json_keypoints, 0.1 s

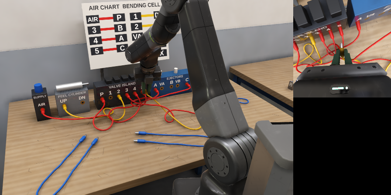R 614 189 107, 26 2 -96, 12 -99 1, 13. Base. Camera -433 259 642, 88 -6 -48, -6 -100 2
{"arm": {"points": [582.8, 186.5, 222.5, 612.5, 205.6, 106.6, 616.4, 173.3, 106.9]}, "base": [0.0, 0.0, 0.000]}

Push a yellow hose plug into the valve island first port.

{"arm": {"points": [565.1, 241.1, 221.8, 593.7, 257.2, 105.9, 597.5, 237.6, 105.8]}, "base": [-0.1, 0.0, 0.000]}
